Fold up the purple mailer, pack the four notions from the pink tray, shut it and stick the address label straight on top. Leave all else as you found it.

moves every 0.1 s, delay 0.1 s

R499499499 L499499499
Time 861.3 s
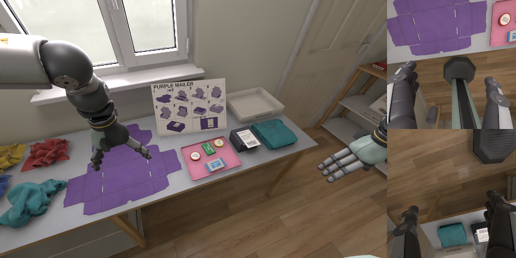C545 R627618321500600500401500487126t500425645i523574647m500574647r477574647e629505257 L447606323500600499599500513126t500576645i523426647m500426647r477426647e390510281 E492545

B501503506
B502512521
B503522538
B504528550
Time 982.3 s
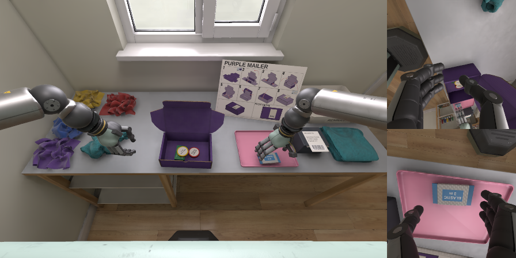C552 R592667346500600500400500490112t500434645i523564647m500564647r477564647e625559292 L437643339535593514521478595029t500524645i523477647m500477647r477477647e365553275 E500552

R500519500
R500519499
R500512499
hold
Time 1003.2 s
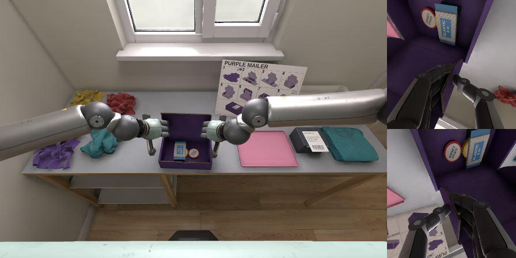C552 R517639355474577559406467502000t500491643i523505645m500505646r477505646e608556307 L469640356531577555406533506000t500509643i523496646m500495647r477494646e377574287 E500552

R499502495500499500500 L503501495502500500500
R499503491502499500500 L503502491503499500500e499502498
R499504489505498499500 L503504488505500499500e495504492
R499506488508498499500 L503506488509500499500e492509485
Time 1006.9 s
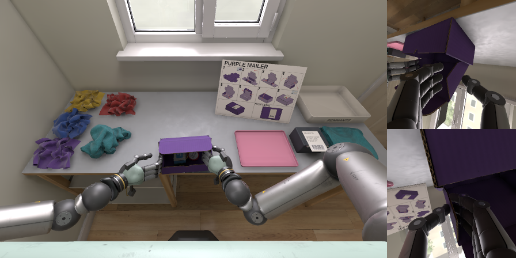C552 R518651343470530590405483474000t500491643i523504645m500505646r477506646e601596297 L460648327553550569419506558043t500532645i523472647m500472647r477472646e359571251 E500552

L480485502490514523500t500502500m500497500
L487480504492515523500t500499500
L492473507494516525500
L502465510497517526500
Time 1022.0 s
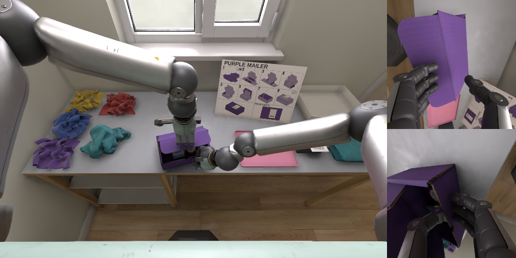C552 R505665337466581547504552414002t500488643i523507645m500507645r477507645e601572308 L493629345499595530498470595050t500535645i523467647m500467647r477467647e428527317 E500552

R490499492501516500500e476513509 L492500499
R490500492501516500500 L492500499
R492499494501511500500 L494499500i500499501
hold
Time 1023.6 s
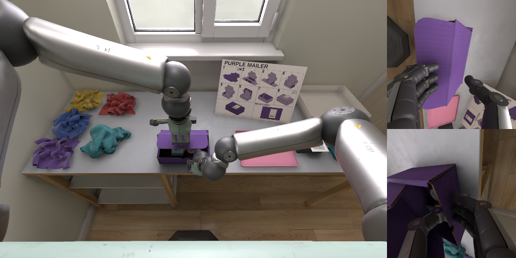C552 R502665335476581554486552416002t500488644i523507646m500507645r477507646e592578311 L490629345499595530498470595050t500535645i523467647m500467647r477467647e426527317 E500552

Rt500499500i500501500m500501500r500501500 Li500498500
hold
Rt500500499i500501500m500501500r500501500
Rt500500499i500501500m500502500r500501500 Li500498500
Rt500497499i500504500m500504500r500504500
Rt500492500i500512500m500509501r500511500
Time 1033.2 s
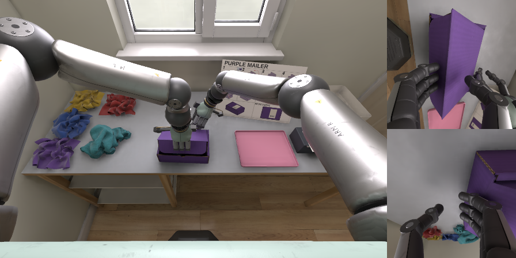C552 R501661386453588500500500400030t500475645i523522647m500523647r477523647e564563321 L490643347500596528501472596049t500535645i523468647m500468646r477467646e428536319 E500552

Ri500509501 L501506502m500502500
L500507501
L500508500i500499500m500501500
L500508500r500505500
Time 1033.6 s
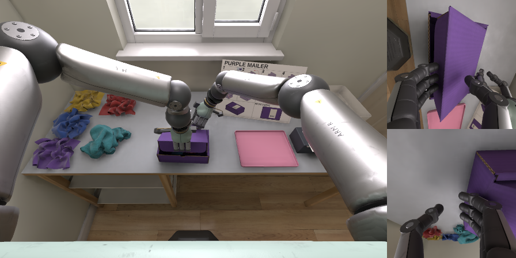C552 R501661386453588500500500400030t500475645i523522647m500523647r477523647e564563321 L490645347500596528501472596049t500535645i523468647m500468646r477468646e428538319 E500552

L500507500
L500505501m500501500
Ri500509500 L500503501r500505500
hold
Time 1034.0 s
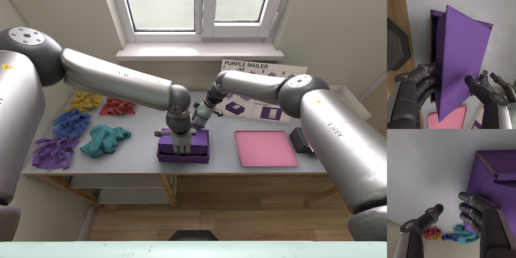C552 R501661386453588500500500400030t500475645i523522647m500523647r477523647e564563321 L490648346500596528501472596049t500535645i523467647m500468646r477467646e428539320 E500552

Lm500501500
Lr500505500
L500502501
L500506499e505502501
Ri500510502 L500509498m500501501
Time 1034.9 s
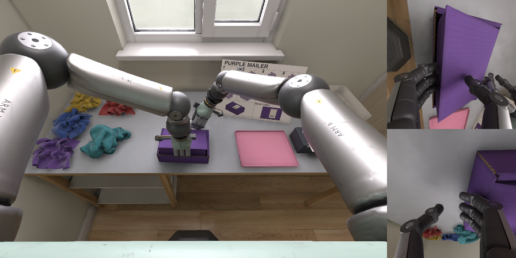C552 R501661386453588500500500400030t500475645i523524647m500523647r477523647e564563321 L490653344500596528501472596050t500535645i523467647m500467647r477467647e429541320 E500552

hold
Ri500508501
Rt500498500i500511501m500503500r500502500 L500500500t500503500i500497499m500497499r500501500
R499501496500501500500 L500502497501501500500t500507500i500493499m500493499r500497500
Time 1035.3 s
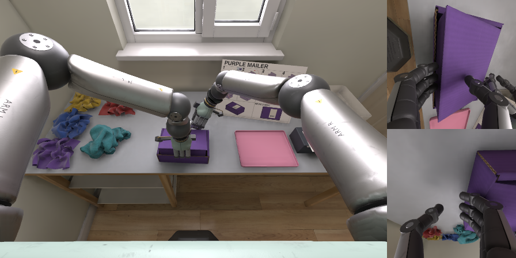C552 R501661386453588500500500400032t500475645i523525647m500524647r477524647e564563321 L490653344500596528501472596052t500536645i523466647m500466647r477466647e429542320 E500552

R500501497500502500500t500498500i500511500r500502500 L500504495t500510500i500490500m500488499r500492500
R500501498 L499504494501501500500t500512500i500489500m500487500r500487500
L499503494501501500500t500513500i500488500m500488500r500483499
R501499500500502500500i500501500 L499503493499501500500r500488500
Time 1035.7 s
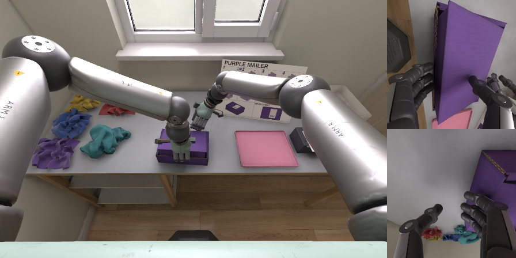C552 R501662386453588500499500400035t500473645i523534647m500525647r477525647e564563320 L490655341501596529503471596078t500548645i523453647m500452647r477452647e429543320 E500552

Ri500498500 L500504493498501500500t500506500r500495500
R501499500i500495500 L500504494497501500500
R502499500501501500500i500493500 L500504494495501500500
R503498501i500494500 L500505494494500500500
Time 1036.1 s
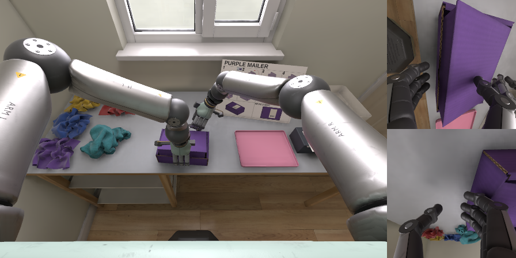C552 R502662386453588502497500400035t500473645i523529647m500525647r477525647e565563321 L490657339501597524504476597087t500555645i523450646m500449646r477449647e428544320 E500552

R507495503500501500500 L500506494495500500500
R514489505 L500506494495500500500t500497500
R523484505501501500500 L500507495496500500500t500496500
R528482500502500499500 L500507495497500500500t500495501
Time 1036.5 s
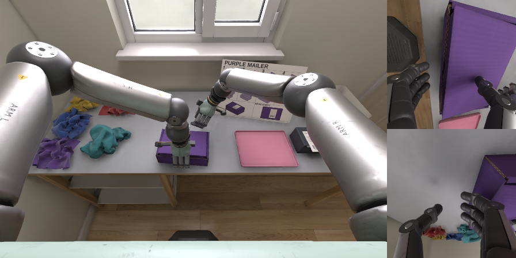C552 R508658389453588503496501400035t500473645i523526647m500525647r477525647e569560320 L490659338501598519504481598087t500554644i523450646m500449646r477449647e429546320 E500552

R531483491505500497500 L500507496497500501500t500495501
R535482479508501495500 L499508496
R539481469511502494500 L499502496498500500500t500494501
R539480464512501494500 L499492496
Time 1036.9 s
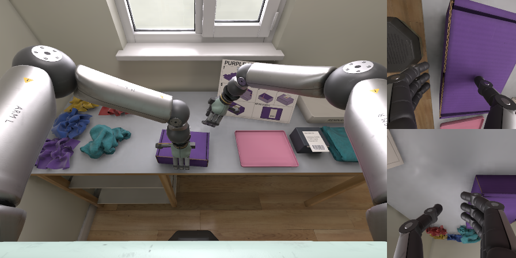C552 R523650382460590514495513401035t500473645i523526647m500525647r477525647e592550315 L490661337501599517504483598087t500555645i523450646m500449646r477449647e428547320 E500552

R538481461512501493500 L498484500498500500500t500493501
R538481461513501492500 L494480505498500499500t500498500
R538482461513501493500 L486482512497500499500t500502500
R538482460513501493500 L478486520496500498500
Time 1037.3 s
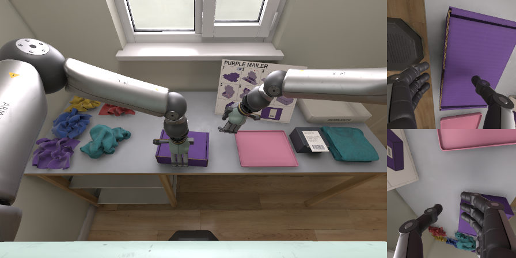C552 R541642366470589534495534406035t500473645i523526647m500525647r477525647e616543301 L487653339501599514504486599082t500550645i523450646m500449646r477449647e424542319 E500552

R529486469509501494500 L472491526496500497500e476493493
R513493485504501497500 L469493529496500497500e477495493
L469493530495501497500e482496494
L468494530495501497500
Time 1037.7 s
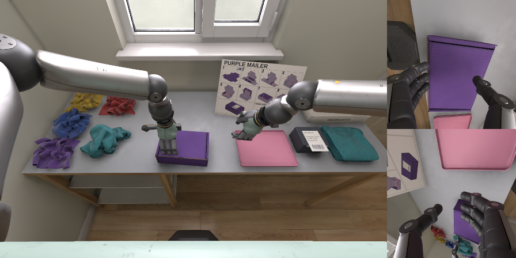C552 R549638359476587542496542410035t500473645i523526647m500525647r477525647e624542292 L473650354506600506504494600084t500551645i523450646m500449646r477449647e414540316 E500552

L468493531495500497500
L469493529495500497500
L477494521497500498500
R500499498 L489497509499500499500
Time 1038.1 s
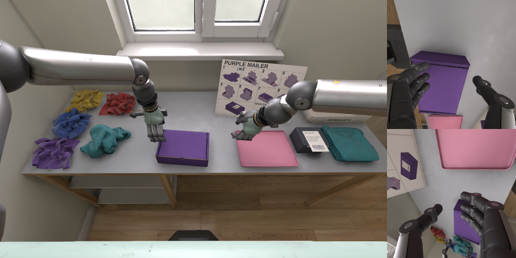C552 R549638359476588542496542409035t500473645i523526647m500525647r477525647e624542292 L462648364510599499504500600084t500552645i523450646m500449646r477449647e411540315 E500552

hold
hold
hold
hold
hold
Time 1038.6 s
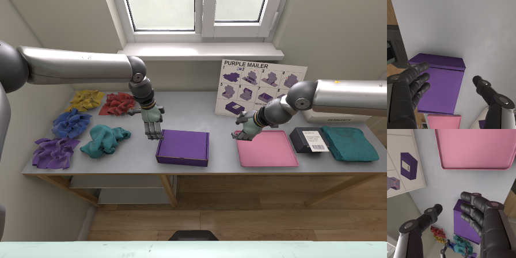C552 R549638359475588542496542409035t500473645i523526647m500525647r477525647e624542292 L462648365510599499504500600084t500552645i523450646m500449646r477449647e410540315 E500552

L500499500
L500499501
hold
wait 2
R522502491505498499500 Lt500497499i500504500m500504500r500503499
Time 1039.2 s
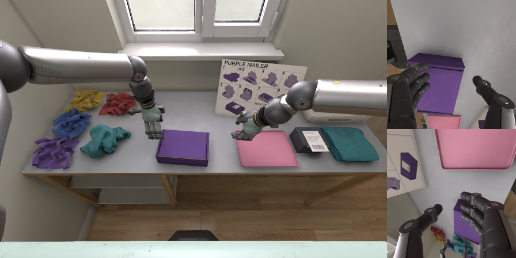C552 R549638359475588542496542409035t500473645i523526647m500525647r477525647e624542292 L462647365510599499504500600084t500552645i523450646m500449646r477449647e411540315 E500552

R544506483509496499500 Lt500494499i500507500m500507500r500506499
R553507479510496499500e540523440 Lt500490500i500510500m500511500r500509500
R555507479511497499500 Lt500490500i500512500m500512500r500511500
R553507481511497499500 Li500512500m500512500r500512500
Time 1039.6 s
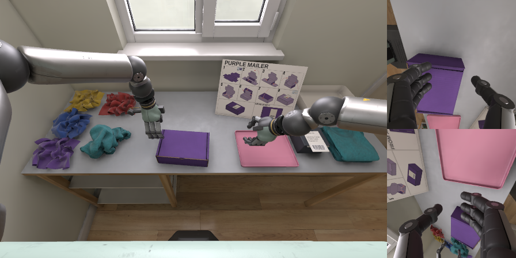C552 R568640352475582551501553415035t500473645i523526647m500525647r477525647e640550267 L462647365510599499504500600070t500545645i523457646m500457646r477456646e411540315 E500552

R551508482510496499500 Lt500494500i500511500m500510500r500512500
R551507482510496498500 Lt500494500i500505500m500505500r500505500
R551506482511496498500 L498500499i500504500m500504500r500505500
R552507481511496499500 Lt500495500
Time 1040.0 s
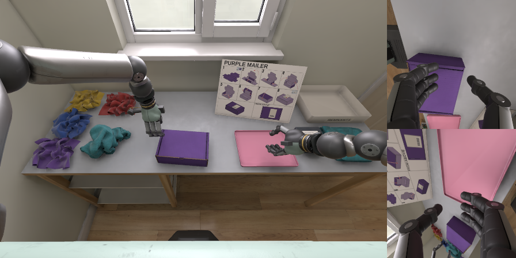C552 R591644345474574562507565425035t500473645i523526647m500525647r477525647e646555240 L462647365510599499504500600053t500538645i523468647m500467646r477467646e411540315 E500552

R552507480511496499500 Lt500495500
R552507481511496498500e499497471 Lt500496499i500502500m500502500
R552507481510496498500e499494480 Lt500490498i500505499m500505499r500505499
R551507482510497499500 Lt500499500i500501500m500501500r500500501
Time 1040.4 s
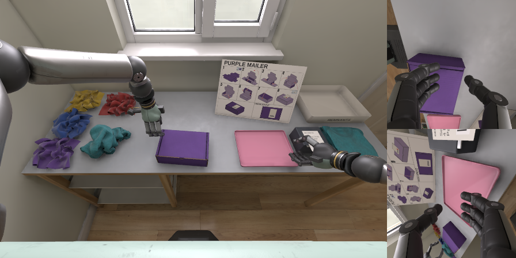C552 R618648336471563572514577438035t500473645i523526647m500525647r477525647e646554225 L462648365510599499504500600044t500532644i523470646m500470646r477470646e411540316 E500552

R552508481511497499500 Lt500500501i500499500m500499500
R552507481511496499500e501498506 Lt500502501r500498501
R549506482510497498500e502499516
R530504488506498499500e502500515
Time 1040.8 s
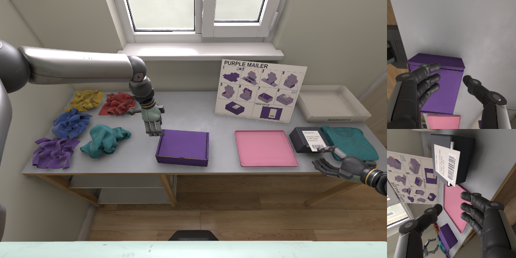C552 R641651328468551579519586452035t500473645i523526647m500525647r477525647e646553226 L462648366510599499504500600044t500532645i523470646m500470646r477469647e411540316 E500552

R507500497
hold
hold
hold
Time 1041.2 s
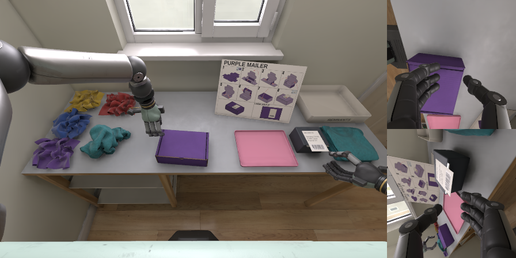C552 R643651328467550580519587454035t500473645i523526647m500525647r477525647e646553227 L461648365510599499504500600044t500532645i523470646m500470646r477469647e411540315 E500552

hold
R503507507501500500500t500504500i500495500m500496500r500496500
R505514515502500500500t500505500i500494500m500495500r500495500
R504515519502499500500t500505500i500494500m500495500r500495500
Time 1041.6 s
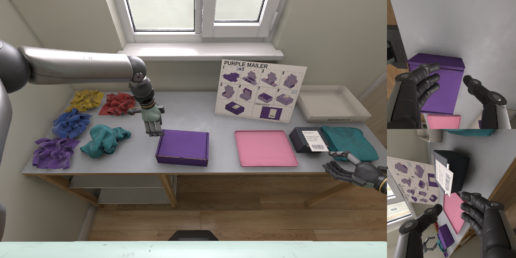C552 R644654331467549581518587455030t500475645i523523647m500523647r477523647e646556234 L462647366510599499504500600044t500532645i523470646m500470646r477469647e411540316 E500552

R503512518502500501500t500505500i500495499m500495500r500495500
R502507517t500507498i500495498m500496499r500496499
R500503516501500500500t500501500i500498500m500499500r500499500e497511516
R499500517t500503499i500498499m500498499r500498499e497509509
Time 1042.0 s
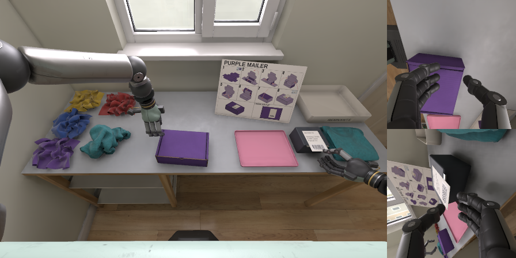C552 R646658339466547582518588457020t500481644i523518646m500518646r477518646e645561243 L461647365510599499504500600044t500532645i523470646m500470646r477469647e410540315 E500552

R498500515t500508497i500496499m500495499r500495499e498507510
R500500509t500501500i500499500m500499500r500499500
Rt500504499i500498500m500498500r500498500
Rt500496502i500502501m500502501r500502501
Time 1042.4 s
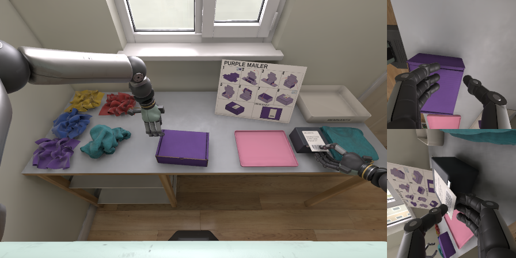C552 R646659344466547582518588457014t500484643i523516646m500516646r477516646e645563246 L461648365510599499504500600044t500532645i523470646m500470646r477469647e410540315 E500552

Ri500502501
hold
hold
R498498499r500501500
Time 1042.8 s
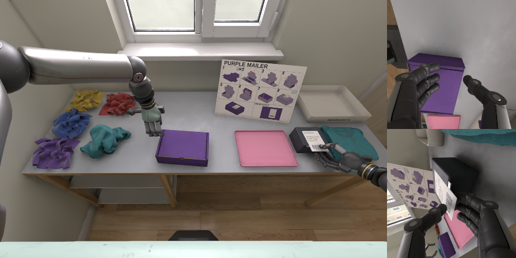C552 R646659344466547582518588457019t500482645i523517647m500517647r477517647e645563246 L461648365510599499504500600044t500532645i523470646m500470646r477469647e410540315 E500552

hold
Rt500499500
R499499499
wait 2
Rt500512499i500495500m500489499r500495500
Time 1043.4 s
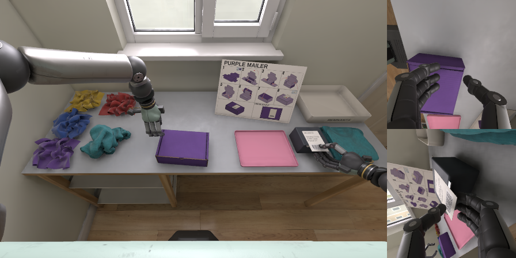C552 R645659344466547582518588457020t500480645i523518647m500517647r477518647e645563246 L461648365510599499504500600044t500532645i523470646m500470646r477469647e410540315 E500552

hold
Rm500490499
hold
hold
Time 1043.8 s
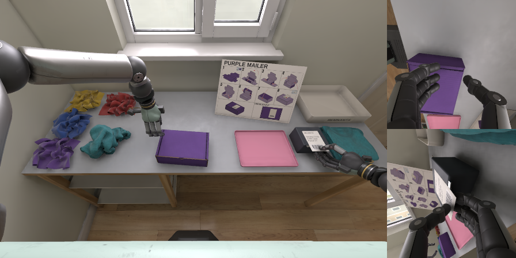C552 R645659344466547582518588457000t500491644i523513647m500508646r477513647e645563246 L461648365510599499504500600044t500532645i523470646m500470646r477469647e410540315 E500552

Rt500503500m500496499
Rt500505499m500494498
Rt500506499m500493497
Rt500506498m500491496
Rt500507497m500490495
Rm500488494
Rt500506496m500487494
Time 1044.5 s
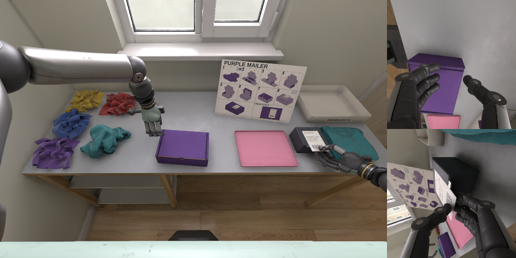C552 R645659344466547582518588457000t500492645i523513647m500507646r477513647e645563246 L461648365510599499504500600044t500532645i523470646m500470646r477469647e410540315 E500552

R499498499t500506495m500486493
R499494498t500505495m500486493
R499489496
R499483493
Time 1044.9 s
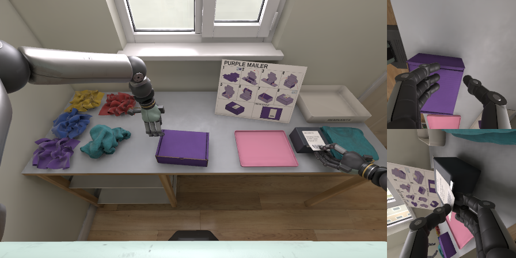C552 R645657343466547582518588457000t500491643i523513647m500504644r477513647e645561244 L461648365510599499504500600044t500532645i523470646m500470646r477469647e410540315 E500552

R499478491
R498474493t500503502m500504502
R496474494t500505503m500507503
R490477495499500500500t500506503m500508504
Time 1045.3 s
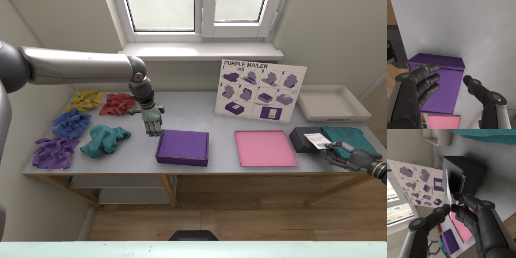C552 R644646340466547582518588456000t500492645i523513647m500508646r477513647e646555235 L461648365510599499504500600044t500532645i523470646m500470646r477469647e410540315 E500552

R482480495t500506502m500506503
R471485496498500500500t500501499m500502501
R462489498497500500500t500498498m500496498
R452492499497500500500t500497498m500491496
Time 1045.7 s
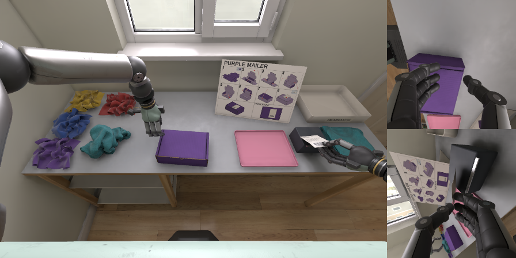C552 R633641339467550580518587454000t500495645i523513647m500511648r477513647e646550227 L461648365510599499504500600044t500532645i523470646m500470646r477469647e410540315 E500552

R445495500496499500500t500497499
R442497501496499500500t500496498
R441497501496500500500m500495497
R441497501496500500500t500498497m500495497
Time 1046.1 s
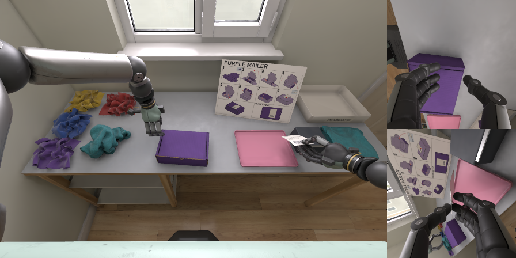C552 R605639340466555577518584448000t500490643i523513647m500506645r477513647e646550228 L462648365510599499504500600044t500532645i523470646m500470646r477469647e411540315 E500552

R441498500495499500500t500500498m500495497
R441498500495500500500t500503499
R441497501496500500500t500506501m500496498
R442497501496499500500
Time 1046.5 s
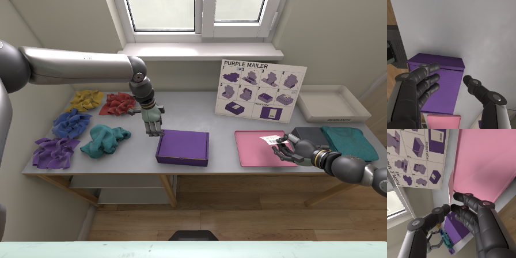C552 R583639341466559573518580443000t500490643i523513647m500505644r477513647e647554237 L462648365510599499504500600044t500532645i523470646m500470646r477469647e411540315 E500552

R441497501496499500500
R441497500496500500500e493516544
R442498500496500500500m500493497e488517549
R441498501496500499500e484518554
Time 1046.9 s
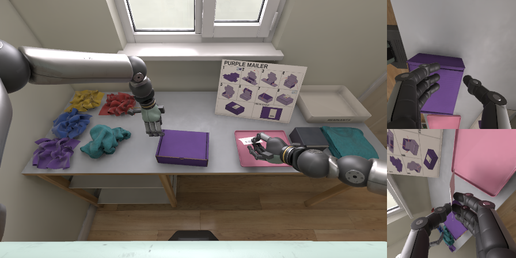C552 R557638341466563569518577439000t500492644i523513647m500507645r477513647e644561255 L462648365510599499504500600044t500532645i523470646m500470646r477469647e411540315 E500552

R443500500496500499500e478519555
R445499502498501500500e474517555
R447501502499501500500e468517554
R450504501499502499500e464518551
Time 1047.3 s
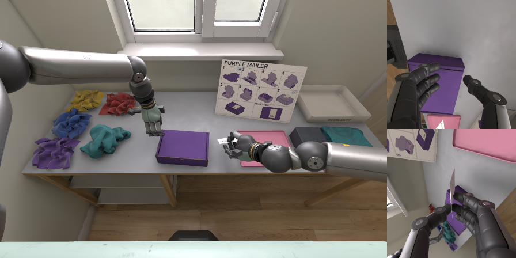C552 R530639342467566567518574435000t500492645i523513647m500507645r477513647e633569278 L462648365510599499504500600044t500532645i523470646m500470646r477469647e411540315 E500552

R451505502500502500500e459519546
R453506502502503500500e458520540
R455507502502503500500e457522534
R457507502502503500500e456522528
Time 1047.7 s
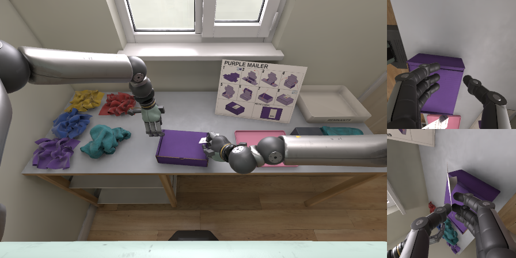C552 R512642343470565569515575436000t500492645i523513647m500506645r477513647e615578296 L462648365510599499504500600044t500532645i523470646m500470646r477469647e411540315 E500552

R458507503503503500500
R466508501502503499500
R474509500501502499500
R483511498501501500500
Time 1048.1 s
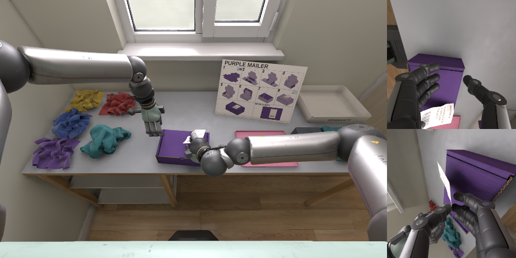C552 R497646345473564572513577437000t500492645i523513647m500506645r477513647e599587304 L462648365510599499504500600044t500532645i523470646m500470646r477469647e411540315 E500552

R491513497
R497514497
R500514497
R501508498
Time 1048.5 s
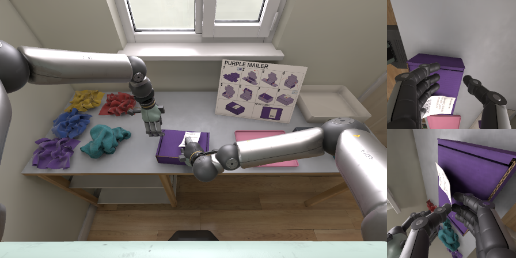C552 R494652344473563573513577438000t500492645i523513647m500506645r477513647e593583308 L462648365510599499504500600044t500532645i523470646m500470646r477469647e411540315 E500552

hold
hold
hold
hold
